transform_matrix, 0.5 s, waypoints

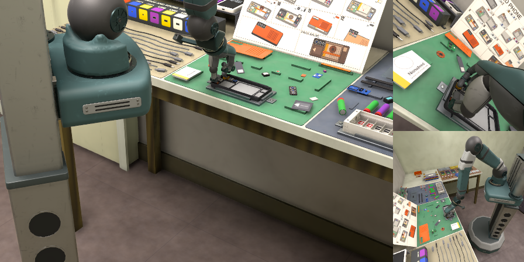R 432 308 16, 1 5 -100, 82 57 4, 6, tips 18 32 106, 18 62 108, 7 43 67. Base. Camera -100 -1131 767, 26 82 -51, 95 -30 0
matrix: -0.572 0.820 0.013 0.432 0.819 0.571 0.054 0.308 0.037 0.042 -0.998 0.016; gripper: 0.006; thumb: 0.018 0.032 0.106; index: 0.018 0.062 0.108; middle: 0.007 0.043 0.067
base: 0.000 0.000 0.000

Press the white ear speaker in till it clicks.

matrix: -0.578 0.816 -0.023 0.417 0.816 0.578 0.016 0.296 0.026 -0.009 -1.000 0.043; gripper: 0.018; thumb: 0.016 0.022 0.107; index: 0.017 0.072 0.108; middle: 0.007 0.043 0.073
base: 0.000 0.000 0.001
